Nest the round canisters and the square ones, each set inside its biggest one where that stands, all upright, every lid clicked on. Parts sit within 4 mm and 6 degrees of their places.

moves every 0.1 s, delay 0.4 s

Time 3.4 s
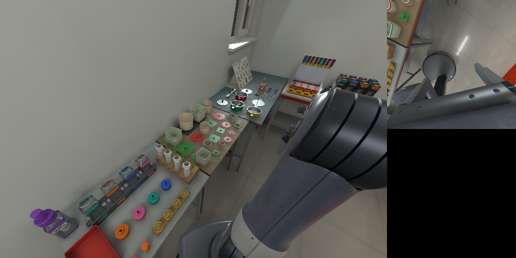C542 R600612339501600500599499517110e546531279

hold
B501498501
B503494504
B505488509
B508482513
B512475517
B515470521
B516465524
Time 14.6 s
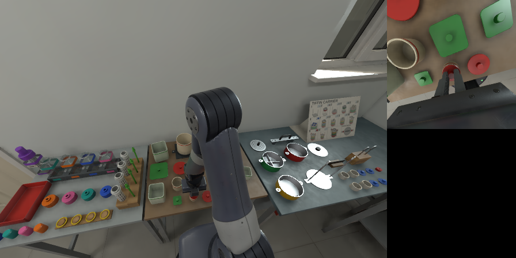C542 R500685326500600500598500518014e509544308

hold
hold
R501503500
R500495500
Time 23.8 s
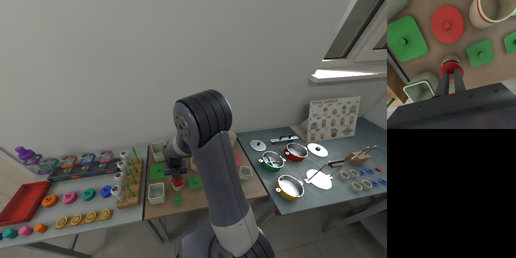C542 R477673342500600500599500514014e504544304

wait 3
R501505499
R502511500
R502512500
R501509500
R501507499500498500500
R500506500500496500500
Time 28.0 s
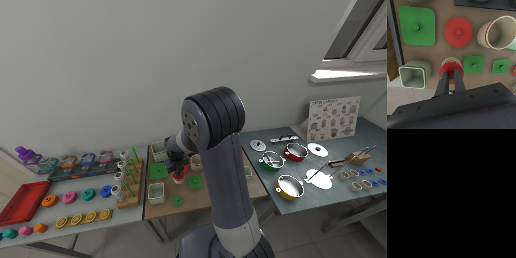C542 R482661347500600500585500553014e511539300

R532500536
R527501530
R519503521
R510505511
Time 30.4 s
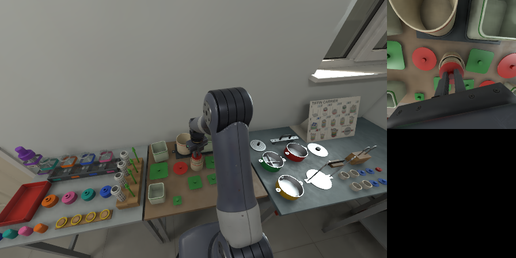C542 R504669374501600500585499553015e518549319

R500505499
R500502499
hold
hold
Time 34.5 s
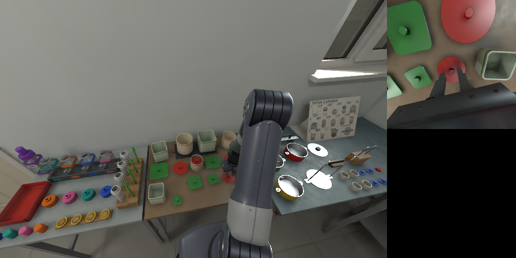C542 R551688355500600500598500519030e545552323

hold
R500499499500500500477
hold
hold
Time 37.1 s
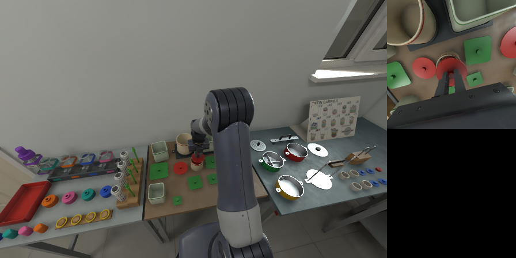C542 R505667374501600500598499519014e519548318

hold
hold
R501499500
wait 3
R501506499
R502512499
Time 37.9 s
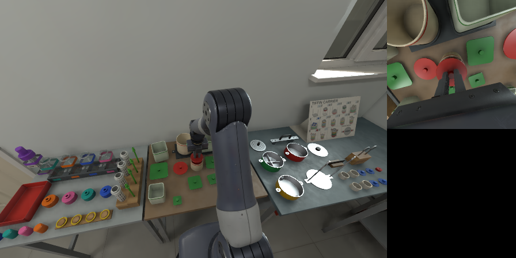C542 R504668374500600500598500519014e519548318

R502512500
R501509500
R500507499
R500506499
R501506499
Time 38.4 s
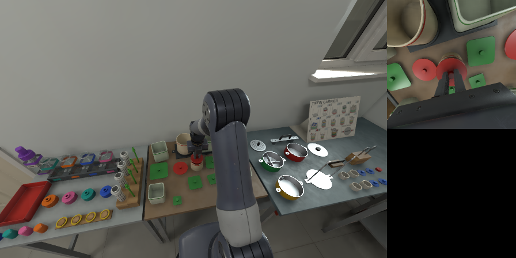C542 R505671374500600500598500519014e519550320

R501508499
R501511499
R501513499
R501514499
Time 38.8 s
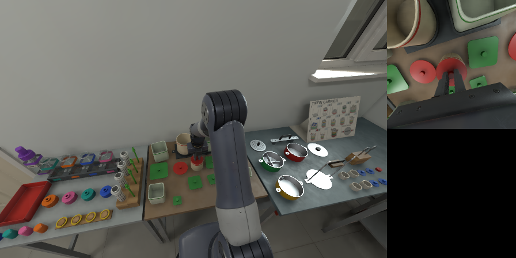C542 R504674374500600500598500519014e518551321

hold
hold
R501505499
R501496499500500500500
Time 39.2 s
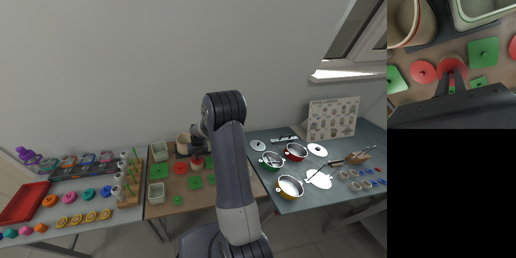C542 R504674375500600501598500519015e518551322

R500477499
R501457499
R503448501
R506450504
R515455511
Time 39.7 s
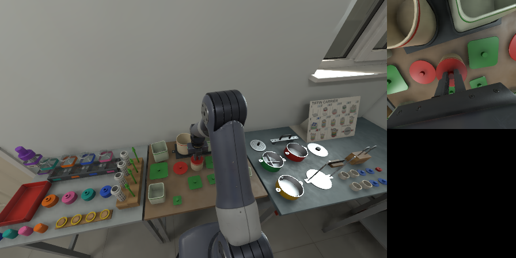C542 R505673374500600500598500519014e519549319

R525462519
R533474526
R538486530
R540494532
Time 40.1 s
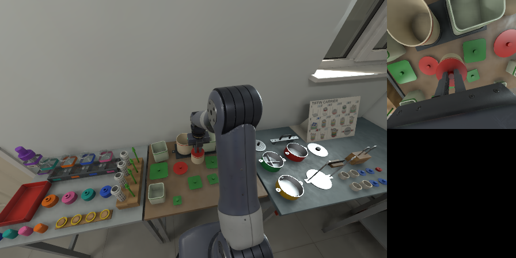C542 R506651376500600501598500519014e523542309

R540497532
R541498532500500499500
R541498532
R541498532
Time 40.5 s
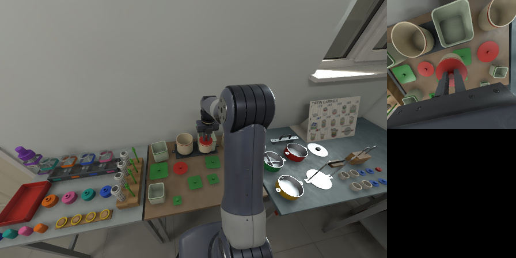C542 R521642388500600500598500519014e529544314

R540498531
R540498531
R539499531
R535507527
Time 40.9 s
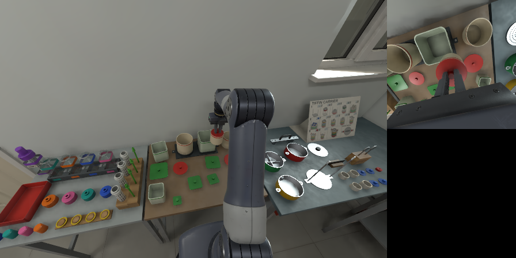C542 R539641402501600500598499519014e537553325

R526516520
R515517511
R506513504
R500506500
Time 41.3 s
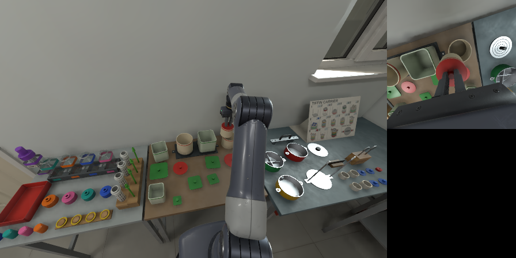C542 R556641416501600499598499519014e544566335

hold
hold
R500499499
hold
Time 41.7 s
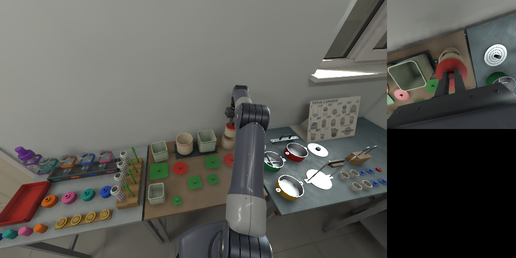C542 R562648420501600500598499519014e547571339

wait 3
R499499499
hold
hold
R500498499
R500502499500500500505
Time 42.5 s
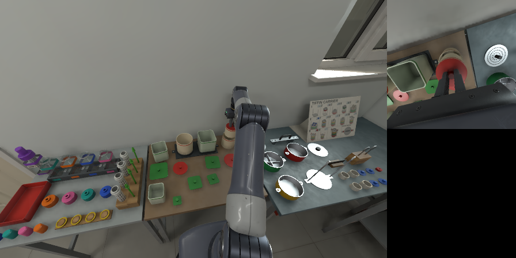C542 R562648420501600500598499519014e547571339

R500508498
R499518498
R499529498
R500535499
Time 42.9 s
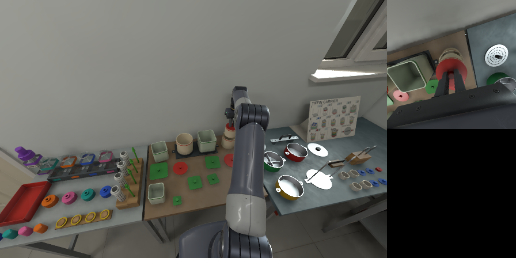C542 R561649420501600500598499519014e547571339

R501534499
R500527499
R500522499
R500516499
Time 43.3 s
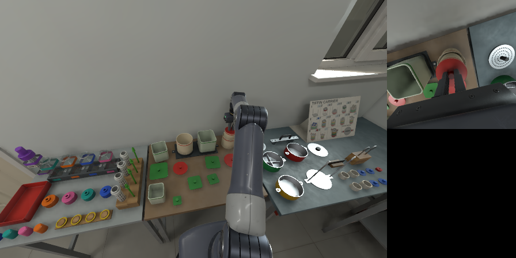C542 R561661420501600500598499519015e547575341

R500510499
R500504499
hold
hold
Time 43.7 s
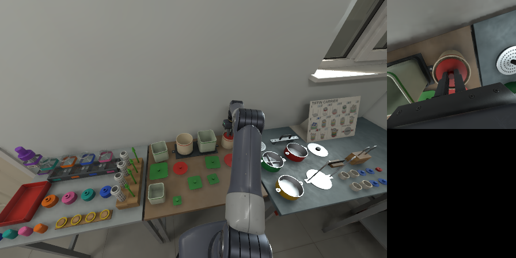C542 R561671420501600500598499519015e547580343

hold
R500499499500500500515
hold
hold
hold
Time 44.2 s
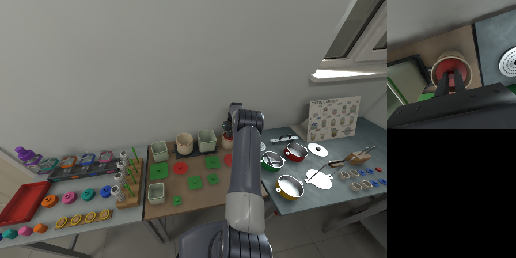C542 R561673420501600500598499519015e547580344

hold
hold
R500491499
R500480499
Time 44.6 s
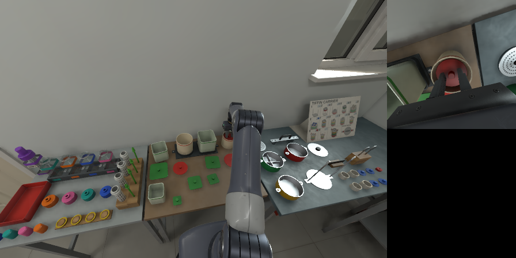C542 R561673420501600500598499519030e547580344

R498464498
R494454495
R482457488
R470469480
R460486475
R456500472
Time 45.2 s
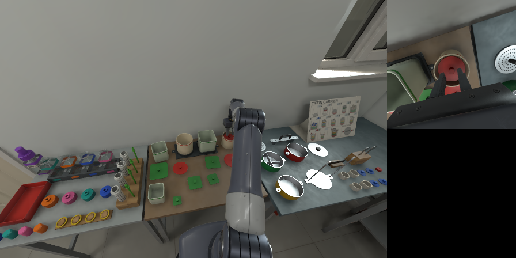C542 R561662420501600500598499519030e546573340

R454509471
R456511471
R456512471
R455512471
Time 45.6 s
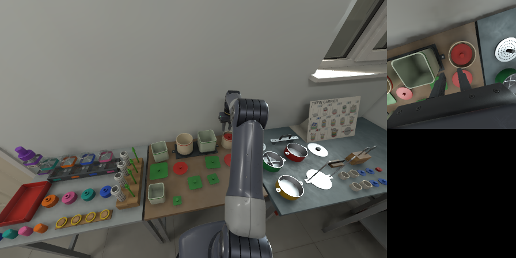C542 R546652411501600500598499519030e538560332

R455512472
R456512472
R456513471
R456512471
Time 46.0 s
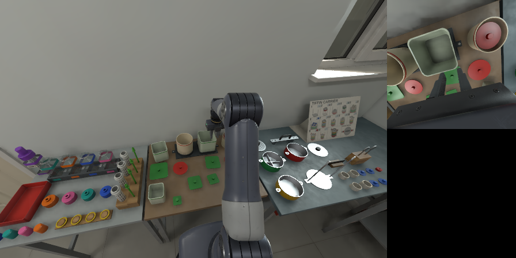C542 R527657399501600500598499519030e529554326

R456512472500500501500
R456513472
R457516472
R460520474
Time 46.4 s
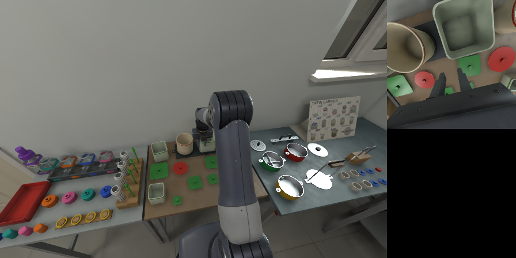C542 R507663386501600500598499519030e519551321

R468528479
R478533486
R489528492
R496518497
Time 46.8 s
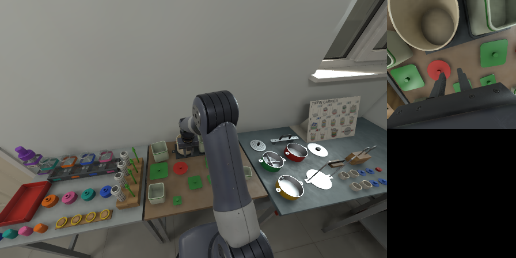C542 R487670375501600500598499519030e509552319

R500507499
hold
hold
R501499500
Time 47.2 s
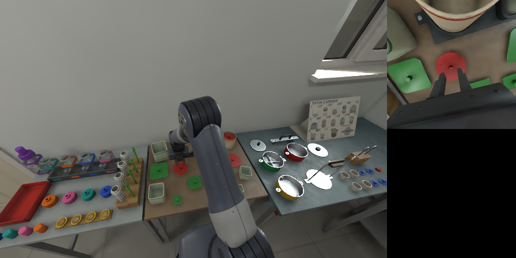C542 R479682369501600500598499519030e503558323

hold
hold
R502499500
hold
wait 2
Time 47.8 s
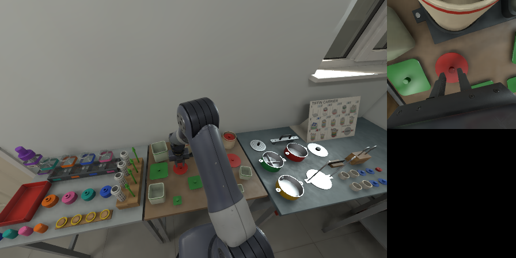C542 R479683369500600500598500519030e503558323

R501507499
R501513500
R500514500
R501510499
R501506499
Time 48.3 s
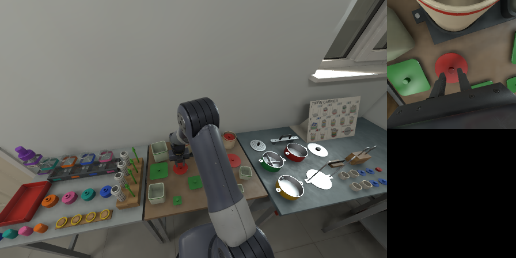C542 R479685369500600500598500519030e502559324

hold
hold
hold
R501499499500500500477
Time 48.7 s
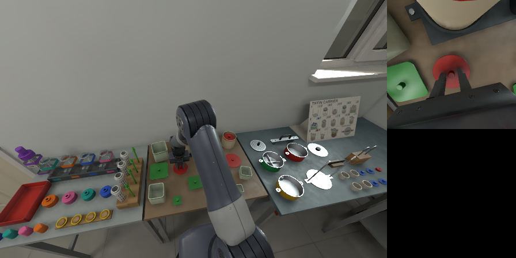C542 R479689370500600500598500519030e501562326

hold
hold
hold
hold
hold
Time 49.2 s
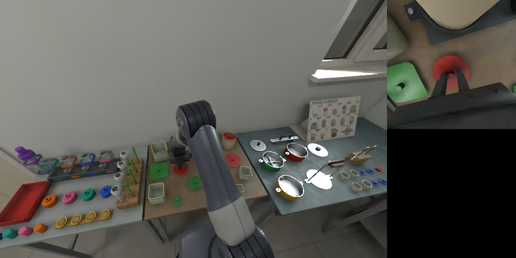C542 R479690370500600500598500519016e501562326

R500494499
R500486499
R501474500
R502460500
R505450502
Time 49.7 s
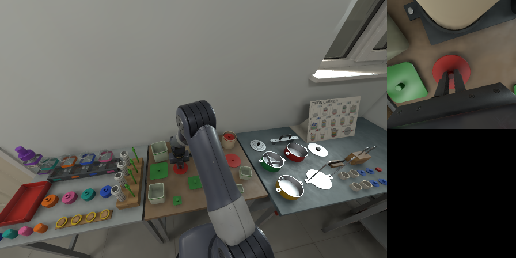C542 R479689369500600500598500519014e501561326

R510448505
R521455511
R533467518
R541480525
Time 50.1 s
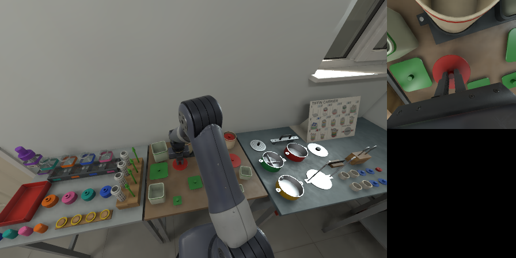C542 R480673370500600500598500519015e506552318

R545491527
R546498527
R546499528
R546499528
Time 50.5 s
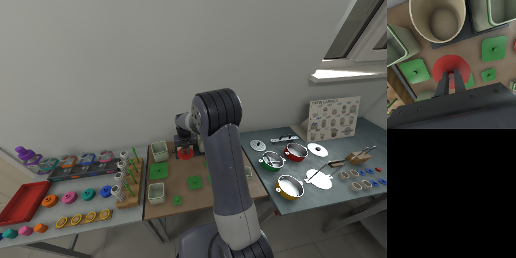C542 R493658378500600500598500519014e515547315

R546500527
R546500527
R546500527
R547499528
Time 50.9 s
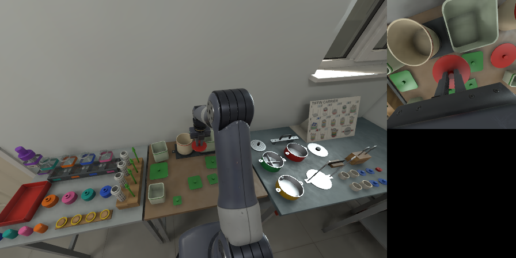C542 R513657390500600500598500519014e524551322

R547499528
R547499528500500500500
R545500527
R543502526
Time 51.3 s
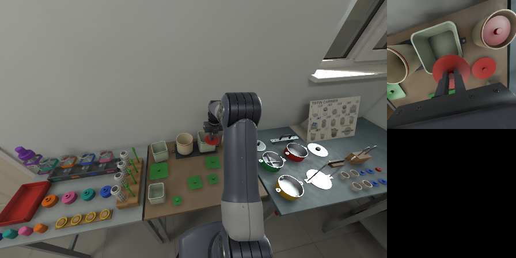C542 R533657403500600499598500519014e533557329

R540505524
R531509517
R517511509
R505509503
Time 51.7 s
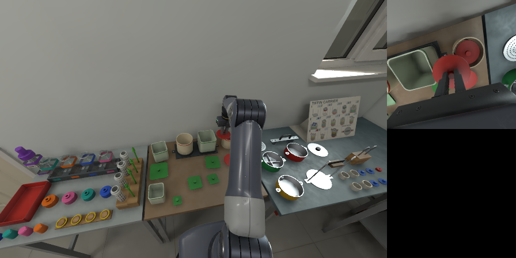C542 R553658415500600499598500519014e543568337

hold
hold
R500499499
hold
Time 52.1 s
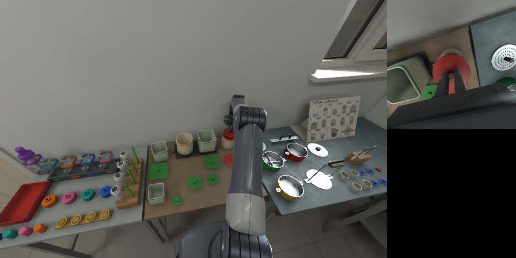C542 R561662420500600499598500519014e547576342

R500499499
hold
R499498498
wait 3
R500506499
